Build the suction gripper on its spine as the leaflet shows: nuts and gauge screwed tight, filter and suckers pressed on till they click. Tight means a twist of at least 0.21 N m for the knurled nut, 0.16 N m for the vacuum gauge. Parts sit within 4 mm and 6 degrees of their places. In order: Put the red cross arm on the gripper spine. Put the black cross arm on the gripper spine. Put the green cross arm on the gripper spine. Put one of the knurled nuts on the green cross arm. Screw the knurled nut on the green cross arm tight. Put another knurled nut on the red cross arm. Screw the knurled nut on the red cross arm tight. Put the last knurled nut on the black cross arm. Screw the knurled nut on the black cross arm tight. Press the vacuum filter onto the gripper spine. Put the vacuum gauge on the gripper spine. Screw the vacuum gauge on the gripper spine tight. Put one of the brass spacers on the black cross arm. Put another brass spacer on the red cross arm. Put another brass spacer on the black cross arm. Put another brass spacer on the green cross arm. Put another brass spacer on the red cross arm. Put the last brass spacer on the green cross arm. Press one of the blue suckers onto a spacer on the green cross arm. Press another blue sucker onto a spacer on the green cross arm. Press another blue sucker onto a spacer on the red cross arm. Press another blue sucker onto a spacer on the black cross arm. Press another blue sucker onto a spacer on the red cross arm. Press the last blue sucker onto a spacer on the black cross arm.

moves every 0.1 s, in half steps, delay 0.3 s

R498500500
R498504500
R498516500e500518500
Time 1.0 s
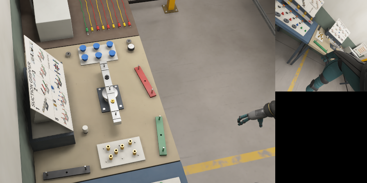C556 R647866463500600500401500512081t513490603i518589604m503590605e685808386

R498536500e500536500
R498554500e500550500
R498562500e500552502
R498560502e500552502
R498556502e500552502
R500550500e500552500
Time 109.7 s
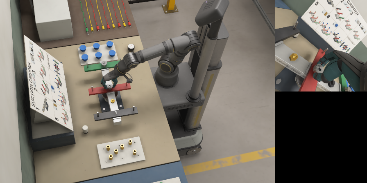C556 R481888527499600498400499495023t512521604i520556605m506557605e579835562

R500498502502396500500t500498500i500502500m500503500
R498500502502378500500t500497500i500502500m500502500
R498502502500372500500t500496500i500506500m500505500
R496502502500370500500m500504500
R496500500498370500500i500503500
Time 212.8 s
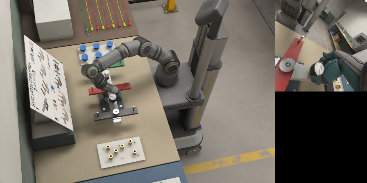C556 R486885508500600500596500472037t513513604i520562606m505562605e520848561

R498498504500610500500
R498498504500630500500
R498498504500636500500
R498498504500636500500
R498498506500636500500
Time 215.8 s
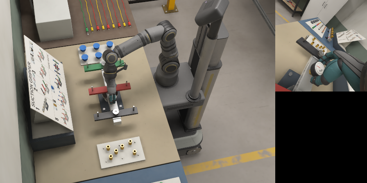C556 R485885509499600500513500401048t513509605i520570605m506570605e549831573

R498500504500368498500m500495500
R498502504502404498500t500504500i500495500m500495500
R498500504502448500500t500504500i500495500m500495500
R498500504502482500500t500499500i500495500m500499500
Rt500503499i500498499m500498499
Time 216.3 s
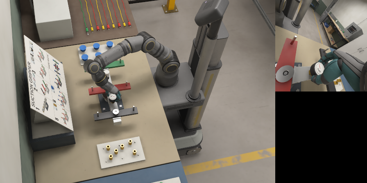C556 R485885508500600499591500459040t513513605i520565605m506565605e524843565

R498500504t500508498i500497499m500496498
R498500504500504500500t501513498i499495499m499494498
R500498504500536500500
R500498504500576500500i499493499m500493498
R500498502500608500500
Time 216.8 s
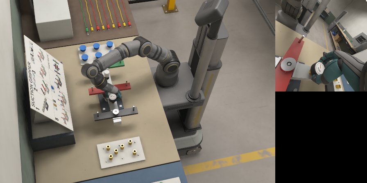C556 R485886508500600500596500472036t513515604i520564605m505564605e520848561

R500498502500620500500
R498498502500624500500
R498498504500624500500
R498498504498624500500
R498498504498624500500
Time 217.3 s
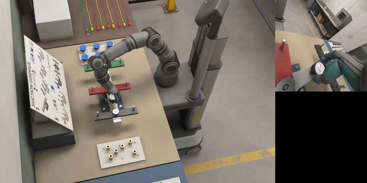C556 R486886508500600500562501422036t512515604i520563605m506564605e530839569

R498498504498624500500
R498498504500624500500
R498500504500624500500
R498500504500624502500
R498498504500624502500
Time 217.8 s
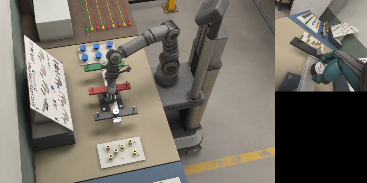C556 R486886508500600500476500403036t513516604i520563605m506564605e553831574

R498500504500624502500
R498500502500624502500
R498500502500620502500
R498498504500592504500
R496498504500554504500t499508498i499494499m500494499
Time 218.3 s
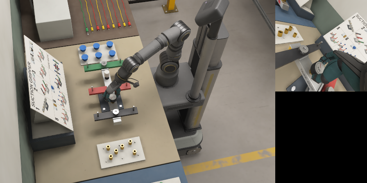C556 R486886508501600500405501468036t514516604i520564605m506564605e566830572

R498498504500516502500t500503500i500498500m500498500
R498498504500488500500t500501500i500501500m500501500
R500500504500446498500t500499500i500502500m500502500
R500500504500408498500i500503500m500503500
R498498502498384500500t500498500i500503500m500503500
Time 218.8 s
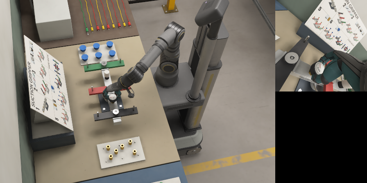C556 R485886508500600500400500507037t514514604i520564605m506564605e560830571

R496496500498376502500t500496500i500504500m500504500
R496496500498374502500m500504500
R496498500498372502500t500497500i500501500m500502500
R496498500498368500500t499498500
R496498500498364500500
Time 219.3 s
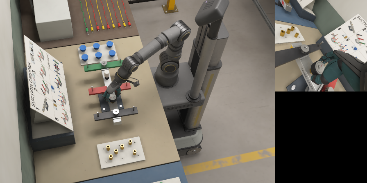C556 R486886509501600501425501434046t514511604i520570605m506569605e565830575

R498500500498360500500
R498500500498360498500
R500500500498360498500
R500500502500360498500
R500502502500360498500t499505500i500495500m500495500
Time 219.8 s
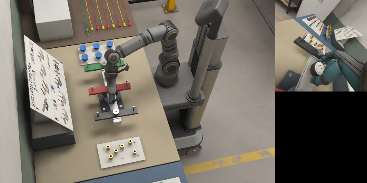C556 R485886509499600501505501400048t513509604i520570605m506570605e551831574

R498502502502362498500
R498502502502386498500t500505500i500495500m500495500
R498500504502430498500t500504500i500495500m500495500
R500500504t500504500i499500500m500495500
Rt500499500i499500500m499500500
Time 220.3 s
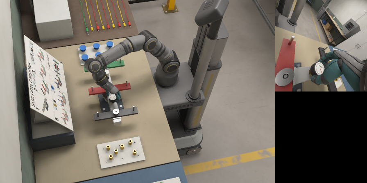C556 R485886508499600499592501460039t513513605i520565605m506566605e523845563

Rt500504499i499497499m500498499
Rt501509499i500495500m500496499
R500500502500522500500
R500500502500560500500i500495500m500495499
R500500502500596500500t501508499
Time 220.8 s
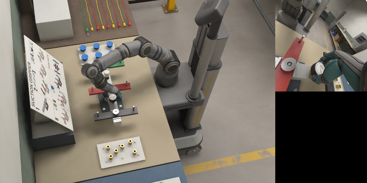C556 R485886509500600500596500472037t513515604i520564605m505564605e520847561

R498500502500616500500t501509498i499495499m500495499
R498500504500624500500t501511498m500494499
R498500504500624500500t501512498i499494499
R498500504498624500500
R498500502498624500500t502512498
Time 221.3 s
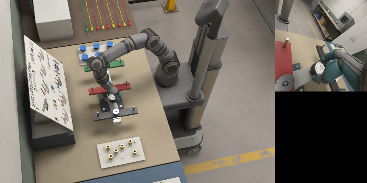C556 R486886508500600501568501427036t512515604i520563605m506564605e529840567

R498500502500624500500m500493498
R498500504500624500500
R498500504500624500500
R498500504500622502500
R498500504500622502500
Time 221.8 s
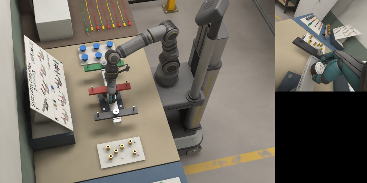C556 R486886508501600500482501402035t513516604i520563605m506564605e552831574

R498500502500622502500
R498500502500624500500
R498502502502624500500
R496500504502604502500
R496498504502568504500
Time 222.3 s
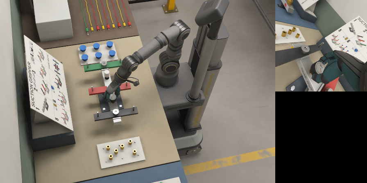C556 R486886509501600500411501453035t514517604i521564605m506564605e566830575

R496498504500530504500t500505499i499496499m500497499
R498498504500500502500t500501500i500501500m500501500
R500500504500464498500t499500500i500502500m500502500
R500502504502422498500t499500500i500503500m500502500
R498500502500392500500t500499500i500502500m500503500
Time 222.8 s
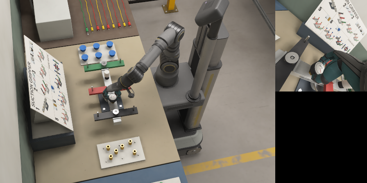C556 R486886508500600500400500508036t514515604i520563605m506564605e559830572

R498496500498378502500t500498500i500502500m500503500
R496494500496374502500t500495500i500504500m500505500
R496496502498372500500t499495500
R496498500498370500500i500501500m500501500
R496498500498366500500
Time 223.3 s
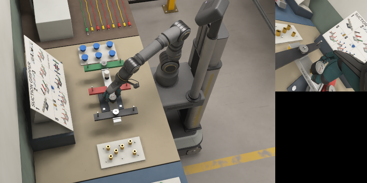C556 R486886509501600501415501447042t514513604i521568605m506568605e566830574

R498498498498362500500
R498500498498360498500
R500500500498360498500
R500502502500360498500
R500502502500360498500t500504500i499497500m499497500
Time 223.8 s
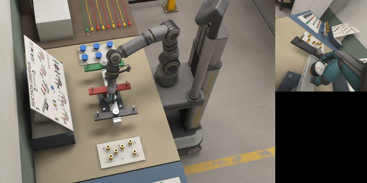C556 R486886509499600501497501400048t513509605i521570605m506570605e553831574

R500502502500360498500t500506500i499495500m499495500
R498500502502372498500i500495500
R498500504502412498500t500504500i500495500m500495500
R500500504502456498500t500504500i500495500m500496500
R500500504t500499500i500499500m500498500
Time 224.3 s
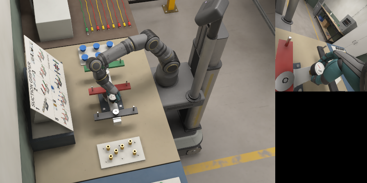C556 R485886508499600499584500446041t513513605i520566605m505567605e528840566

Rt500504500i500498500
Rt500509498i500496499m500497499
R500500502500508500500t500511498m500496499
R500500502500544500500t500508498m500497499
R500500502500582500500t501509499i499495499m500495499
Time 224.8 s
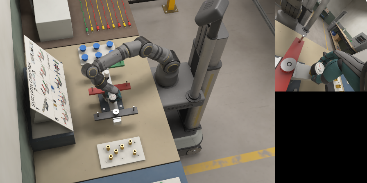C556 R485886509500600500596500472037t513514605i520564606m505564605e521847560

R500498502500610500500
R500498502500620500500t502510499i499495500
R498498502500624500500t502512498i499494499m500495499
R498500502500624500500t502513498m500494499
R498500502500624500500
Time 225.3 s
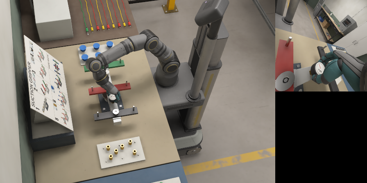C556 R486886509500600500573500432036t512515604i520563605m505564605e528841566

R498500504500622500500
R498500504500622500500i499493499
R498500504500622500500
R498500502500622502500
R498500502500622502500
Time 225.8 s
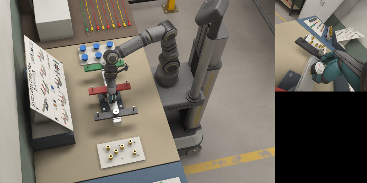C556 R486886509500600501489501401035t513516604i520564605m505564605e550831573

R498500502500622502500
R498500502500622502500
R498502502502622500500
R498500502502614502500
R496500504502584502500t500511498m500493498
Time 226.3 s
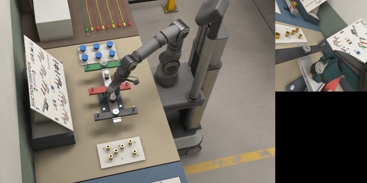C556 R486886509501600500415501448035t514517605i520564605m505564605e565830575

R496498504500546504500t500508499i499494500m500495499
R496498504500510502500t500502500i500498500m500499500
R498500504502480500500t500501500i500501500m500501500
R500502504502438498500t500499500i500502500m500502500
R500502504502402498500i500503500m500503500
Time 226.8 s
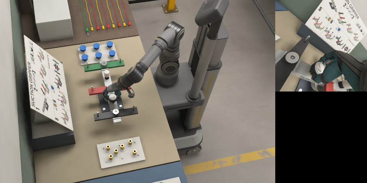C556 R486886508500600499400500508036t514515605i520564606m505564605e559830572

R498498502500382500500t499498500i500503500m500503500
R496494502498378502500t499495500i500504500m500505500
R496496500498376502500i499504500
R496498500498374500500i499502500m500502500
R496498500498368500500i500499500
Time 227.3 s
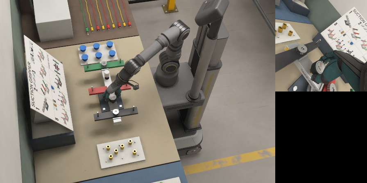C556 R486887509501600501411501454042t514514605i521568606m505568605e566830574

R496498500498364498500m501499500
R498498498498362498500i500499500
R500500498498360498500
R500500500498360498500
R500500502500360498500t499500500
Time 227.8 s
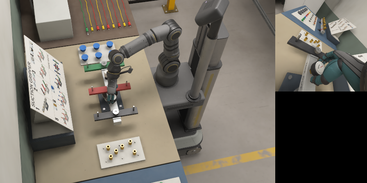C556 R485886509499600501486501401048t513510605i520570606m505570605e556830575

R498500502500360498500t499504500i500496500m500495500
R500502502502360498500
R498502504502390498500t500504500i500495500m500495500
R500502504502434498500t500504500i500495500m500495500
Rt500504500i500494500m500499500
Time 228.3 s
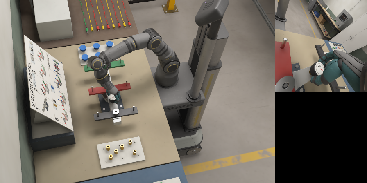C556 R485886508499600499578501438044t513511605i520568606m506567605e531838566

Rt500500499i500499500
Rt500505499i500498499m500498499
Rt501509499i499496499m500495499
R498498502500524500500t501515498i499493499m499492498
R500498502500558500500t502519496i499491498m499490497
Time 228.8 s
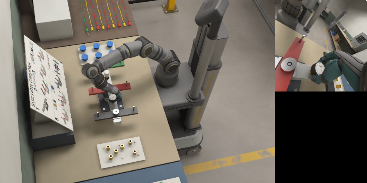C556 R486886509500600500596500472038t512514605i520564606m506565605e522847560

R500498502500590500500
R500498502500606500500t502520495i499489498m500488497
R498498502500612498500t501519495i499490498m500489497
R498498502500612500500t501520495i499489498
R498498502498612500500t502523494i498488498m500487497
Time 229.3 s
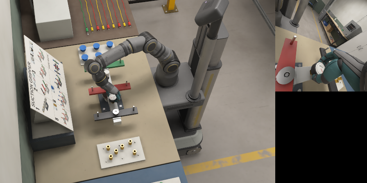C556 R486886509500600500581501441035t513516604i520563605m505564605e526842564

R498498502498610500500t502525493i498487498m500486496
R498498502500610500500t502523494i498488498m499487497
R498498502500610500500t502525493i498487497m499486496
R498498502500598502500t502527492i498486496m499485495
R496498504500578502500
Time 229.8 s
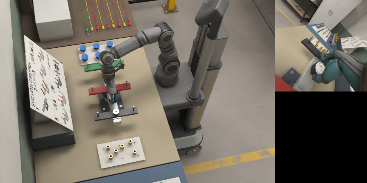C556 R486886509500600500510500401034t513516604i521563606m506564605e545832572

R494498504500554502500t505526492
R496500502500484500500t507526492
hold
hold
hold
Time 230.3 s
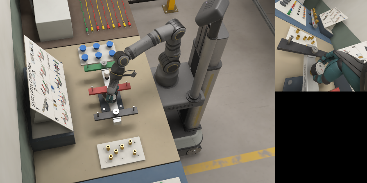C556 R486886508500600500452500412034t509517604i521562605m506564605e560830576

hold
R500500500500510500500t503522494i497487498m500488497
R498500500500520500500
R500500500500528500500
R498500500500528500500t505525493i498486497m500486496
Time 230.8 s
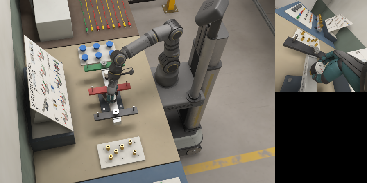C556 R486886508500600500467500406034t513517604i521563605m505563605e557830575

R498500502500522500500t506527492i498486496m500485495
Rt508527492
hold
hold
hold
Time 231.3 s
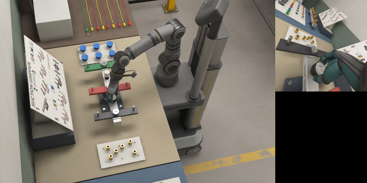C556 R486886508500600500451500413034t509517604i521562605m505563605e560830576

R496498502t505514497i498493499m500492498
Rt500501500i500500501m500499500
Rt500499500i500501500m500501500
R498498502t500499500i500501500m500502500
Rt500499500i500502500m500502500
Rt500498500i500502500m500503500
Rt502492500i499508500m500506500
Rt503494500i499506500m500504500
Ri499503500
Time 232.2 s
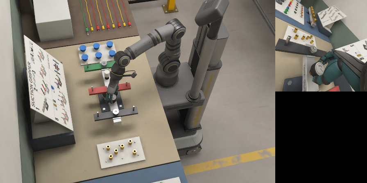C556 R486886508500600500450500413039t509514604i521565606m505566606e561830576

Rt502500500
R498486502500498498500
R498466502500496498500
R500448492500492500500
R504440478500490500500t501502500m500499500
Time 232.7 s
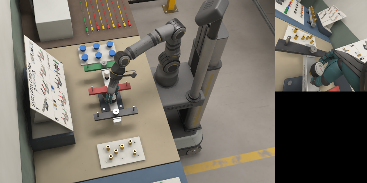C556 R486886508500600500450500413050t512508604i520570606m505570606e561830576

R513458448500486500500t501507500i500494500m500493500
R523486416500482500500i500492500m500492500
R532516389500480500500t501508499i500496499m500496499
R538532377500478500500t500501500i500498500m500498500
R548540379498478500500t499503500i500496500m500496500
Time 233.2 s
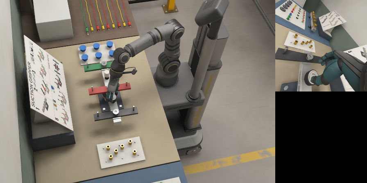C556 R488877501501600500458501409039t513513604i520566606m505565606e557830574

R556542381498478500500t500502500i500498500m500498500
R564544387498478500500t501513498i499493499m500493498
R570548393498478500500t500501500i500498500m500499500
R566558407498482500500t500505499i500496499m500496499
R557570425498488500500t499496501i501501500m500501501
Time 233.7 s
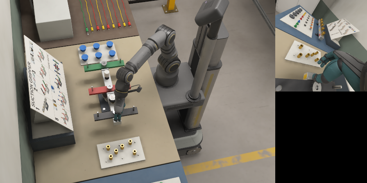C556 R497884478501600501471501404031t513518604i520561605m505561605e548832567

R539574453
R520572478
R506556494m500501500
R500536500
R498518502500498500500
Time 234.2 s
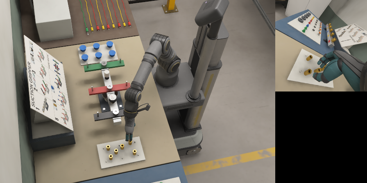C556 R509897460501600501481501402026t513520604i520559605m505559605e542836558

R498508502
R498504502
hold
R500500502
hold
